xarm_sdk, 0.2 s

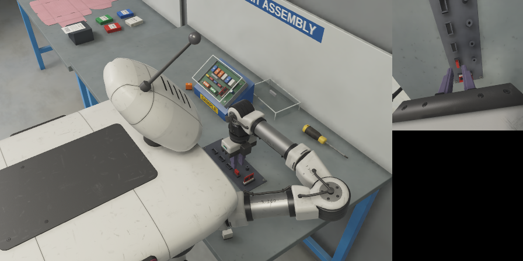R 523 142 66, 0 -1 -100, 100 0 0, 21. Base. Camera -74 -536 1044, 39 62 -68, 84 -55 -1
arm.set_servo_cartesian([522.8, 142.3, 66.5, 179.9, 0.4, 90.0])
arm.set_gripper_position(161)
base.move(0.0, 0.0, 0.0)

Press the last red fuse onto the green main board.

arm.set_servo_cartesian([523.4, 143.0, 49.5, 179.8, 0.2, 89.0])
base.move(-0.1, 0.0, 0.0)
